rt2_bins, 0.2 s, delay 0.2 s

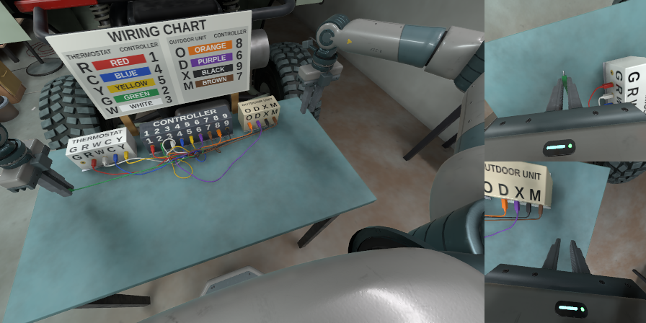R 612 -444 131, 0 0 -100, 0 -100 0, 25. L 569 397 73, 0 -1 -100, 100 -10 0, 11. Base. Camera 125 -24 635, 55 -18 -82, -32 -95 0

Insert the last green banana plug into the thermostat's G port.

0 128 128 128 128 128 128 206 129 129 128 128 128 127 255 128 128 128
